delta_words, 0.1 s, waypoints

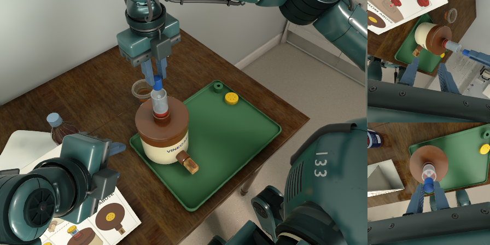R -69 401 401, 1 100 -1, 76 0 65, 21. L -129 404 200, 20 77 61, 25 -64 72, 40. Base. Camera 707, -2 82 57, 100 2 0

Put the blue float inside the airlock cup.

R left 1 down 9 away 1 tipleft 1 close 2 L up 1 tipaway 0 B500500500
